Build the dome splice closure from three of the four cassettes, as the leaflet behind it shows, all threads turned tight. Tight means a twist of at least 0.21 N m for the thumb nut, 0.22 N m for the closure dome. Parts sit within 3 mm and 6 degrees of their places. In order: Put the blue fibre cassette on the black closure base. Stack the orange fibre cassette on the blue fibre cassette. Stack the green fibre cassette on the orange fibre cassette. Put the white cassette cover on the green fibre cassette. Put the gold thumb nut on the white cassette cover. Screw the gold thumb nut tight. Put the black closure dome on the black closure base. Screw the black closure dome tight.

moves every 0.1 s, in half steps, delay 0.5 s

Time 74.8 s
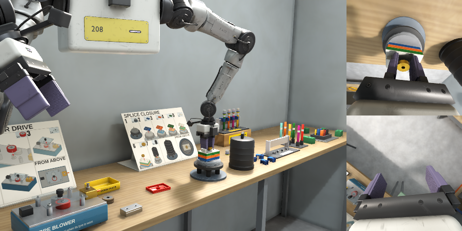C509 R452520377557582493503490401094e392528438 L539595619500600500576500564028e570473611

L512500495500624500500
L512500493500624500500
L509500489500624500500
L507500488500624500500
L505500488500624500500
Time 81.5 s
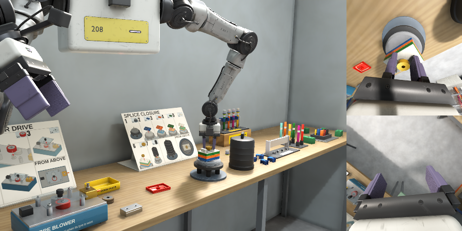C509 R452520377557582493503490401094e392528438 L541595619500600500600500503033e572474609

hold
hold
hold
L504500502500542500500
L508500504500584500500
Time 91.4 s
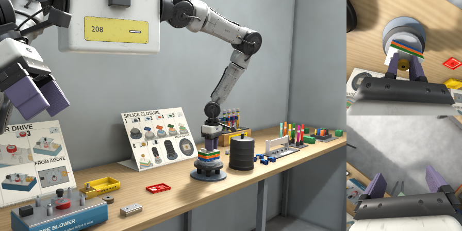C509 R452520377557582493503490401094e392528438 L544595615500600501441501420027e576474604

L501500512500376500500e498500502
L499500512498376500500
L497500512500376500500
L493498512500374500500
L490500509500376500500
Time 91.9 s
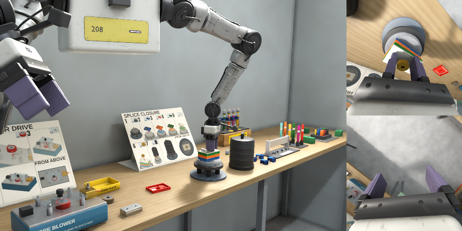C509 R452520377557582493503490401094e392528438 L544595615500600500472500404033e575474605

L488500507500376500500
L488500505500374500500
L488498501500374500500
L488500499500376500500
L490500497500382500486
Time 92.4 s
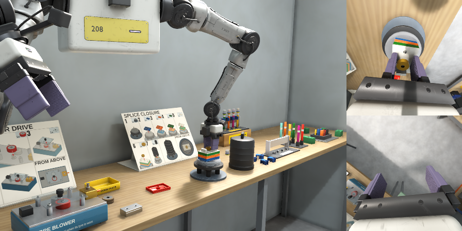C509 R452520377557582493503490401094e392528439 L544595618500600500566500425033e574474606

L492500496500414500500
L496500498500450500500
L498500498500480500500
hold
hold
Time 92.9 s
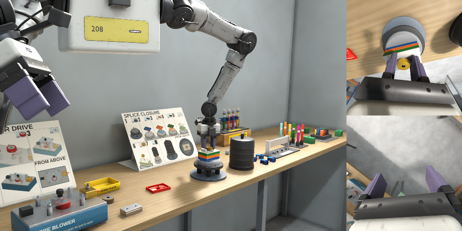C509 R452520377557582493503490401094e392528438 L540595619500600500593500536033e571474610

L500500500498500500500
hold
L500500500500500500500
hold
hold
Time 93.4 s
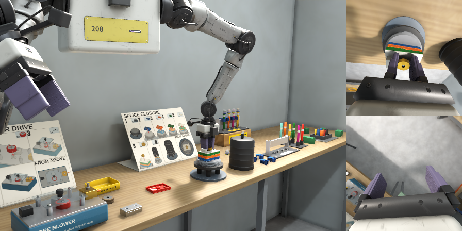C509 R452520377557582493503490401094e392528438 L540595619500600500577500564028e570473611

L502500502500542500500
L506500504500584500500
L510500503500610500500
L512500501500618500500
L512500497500622500500
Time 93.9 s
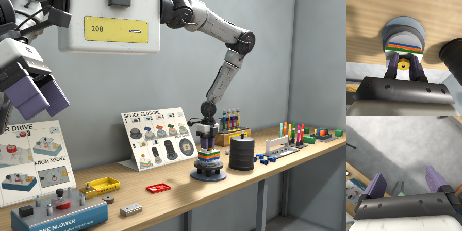C509 R452520377557582493503490401094e392528438 L540595619500600500576500564028e570473611

L512500495500624500500
L512500493500624500500
L510500491500624498500
L509500489500624498500
L505500488500624500500
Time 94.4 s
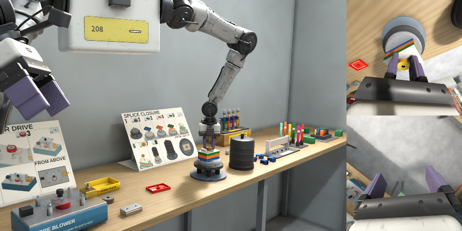C509 R452520377557582493503490401094e392528438 L542595619500600499599500489028e572474609

L503500486500624500490
L501500486500626500500
L497500486500624500500
L495500486500618500510
L497500490500586500506
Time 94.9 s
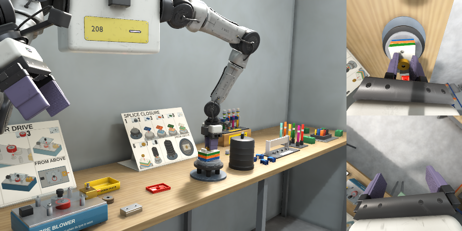C509 R452520377557582493503490401094e392528438 L544595617499600500534500406027e574474606

L498500494498544500500
L502500498498488500500
L504500502500442500500e502500498
L504500508500412500500
L504500508500400500500
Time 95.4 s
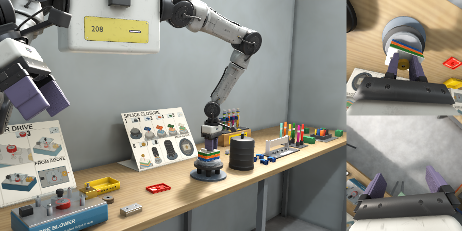C509 R452520377557582493503490401094e392528438 L543595615500600501434500425027e575474604

L503500510500396500500
L501500510500396500500
L499500512500396500500
L497500510500396500500
L494500508500396500500
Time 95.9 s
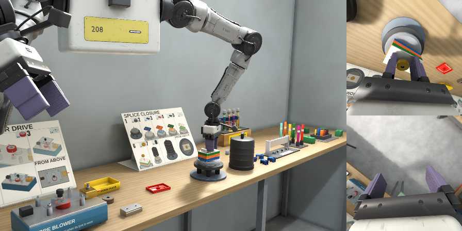C509 R452520377557582493503490401094e392528438 L544595615500600500463500407033e576474604

L492500508500396500500
L492500508500396500500
L492498506500398500486
L492498502500416500500
L494500500500440500500
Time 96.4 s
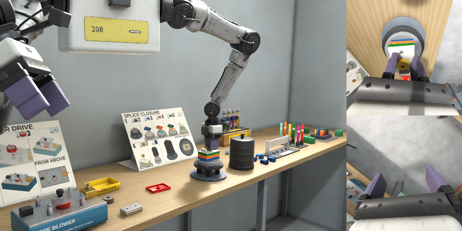C509 R452520377557582493503490401094e392528438 L544595618500600500552500415033e574474606

L496502500500468500500
L500502500500488500500
hold
L500500500
hold
